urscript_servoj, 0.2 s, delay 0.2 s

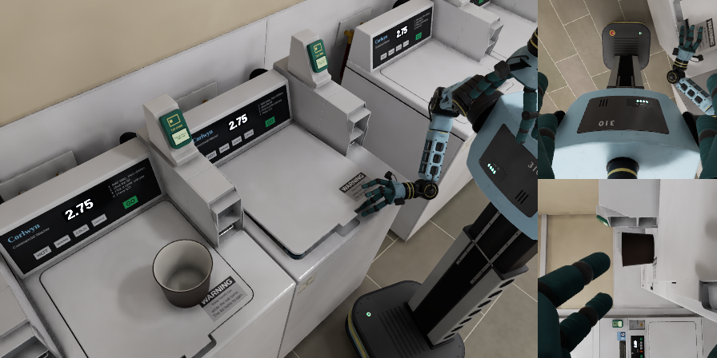R joints -39 42 -42 99 -108 -76 -41, 269 -287 1004, 98 -19 1, 2 1 -100, 103, tips 18 -20 131, 19 99 108, -19 92 115, -19 -20 131. L joints 162 3 -106 61 -20 115 -25, 285 -9 1614, 0 0 -100, 0 -100 0, 112, tips 19 66 131, 19 -66 131, -19 -66 131, -19 66 131. Torso joints 932. Camera 965 401 2127, -28 -58 -77, -93 35 7
servoj([-0.6768, 0.7331, -0.7245, 1.7205, -1.8891, -1.3276, -0.7142]) # right
rq_move(20) # right
set_thumb([0.018, -0.020, 0.131]) # right
set_index([0.019, 0.099, 0.108]) # right
set_middle([-0.019, 0.092, 0.115]) # right
set_ring([-0.019, -0.020, 0.131]) # right
servoj([2.8292, 0.0603, -1.8460, 1.0712, -0.3517, 2.0157, -0.4448]) # left
rq_move(0) # left
set_thumb([0.019, 0.066, 0.131]) # left
set_index([0.019, -0.066, 0.131]) # left
set_middle([-0.019, -0.066, 0.131]) # left
set_ring([-0.019, 0.066, 0.131]) # left
set_torso([0.932])

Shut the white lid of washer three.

servoj([-0.6812, 0.6936, -0.7539, 1.7261, -1.9186, -1.3290, -0.7684]) # right
rq_move(38) # right
set_index([0.019, 0.090, 0.117]) # right
set_middle([-0.019, 0.093, 0.114]) # right
servoj([2.8293, 0.0609, -1.8461, 1.0725, -0.3518, 2.0146, -0.4444]) # left
